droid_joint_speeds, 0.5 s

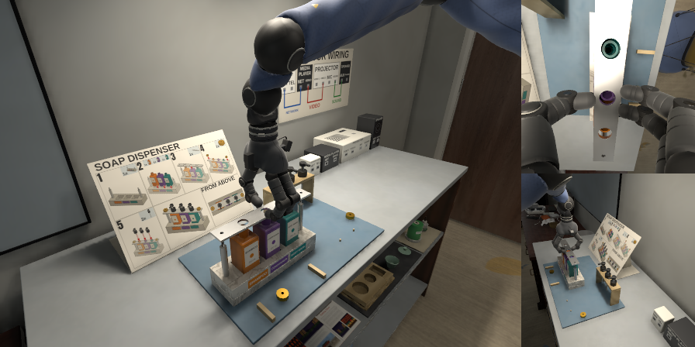R joints 122 -4 -108 98 -66 30 5, 619 253 994, -2 0 -100, -99 -15 2, 32, tips 0 -29 159, 15 25 160, -15 25 160. Torso joints 583. Base. Camera 165 552 1341, 77 -48 -42, -54 -84 -3

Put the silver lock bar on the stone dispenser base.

[-0.02, 0.00, -0.01, 0.00, 0.01, -0.02, 0.00, 0.89, 0.000, 0.000, 0.000, 0.000, 0.000, 0.000, 0.000, 0.000, 0.000, 0.000, 0.000, 0.000, 0.000]
